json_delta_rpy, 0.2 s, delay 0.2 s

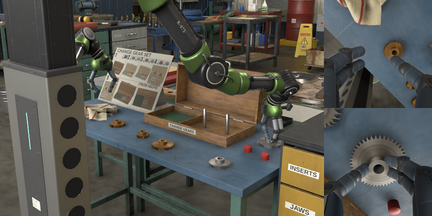R 633 -332 28, -1 -2 -100, -40 -92 2, 23, tips 0 -21 145, 12 18 146, -12 20 147. L 369 346 156, 0 0 -100, 74 -68 0, 40, tips 0 29 146, 12 -28 146, -12 -28 146. Base. Camera -733 -1085 600, 69 67 -29, 69 -72 -1

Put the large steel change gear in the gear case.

{"right": {"position": {"x": -0.7, "y": 2.3, "z": 12.7}, "grip": 0.05, "thumb": {"thumb_x": 0.0, "thumb_y": 2.0, "thumb_z": 0.2}, "index": {"index_x": 0.0, "index_y": -2.7, "index_z": 0.4}, "middle": {"middle_x": 0.0, "middle_y": -2.5, "middle_z": 0.4}}}
